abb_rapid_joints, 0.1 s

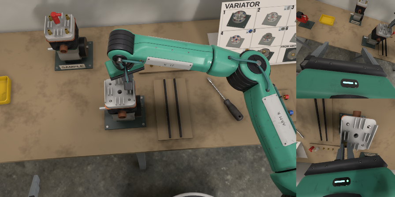R joints 98 18 -83 71 -86 102 -114, 688 -77 250, -1 -1 -100, 22 98 -1, 9. L joints 49 58 -6 124 -105 95 20, 546 352 362, 72 -29 -64, -38 -93 -1, 110. Torso joints 559. Base. Camera 305 87 1113, 31 -20 -93, -55 -83 -1
T_ROB_R: MoveAbsJ [97.7,18.2,-82.7,70.7,-86.2,101.9,-113.9], vmax, fine, tool0;
T_ROB_R: g_MoveTo 9.1;
T_ROB_L: MoveAbsJ [49.5,58.4,-5.6,124.4,-105.1,94.5,20.0], vmax, fine, tool0;
T_ROB_L: g_MoveTo 110.0;
Set_torso [559.3];
Set_base [0.0,0.0,0.0];

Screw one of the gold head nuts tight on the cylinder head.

T_ROB_R: MoveAbsJ [98.3,18.0,-83.5,70.0,-85.2,101.9,-84.2], vmax, fine, tool0;
T_ROB_R: g_MoveTo 0.0;
T_ROB_L: MoveAbsJ [49.7,58.4,-5.7,124.3,-105.0,94.7,20.0], vmax, fine, tool0;
Set_torso [558.4];
Set_base [0.0,-0.1,0.0];
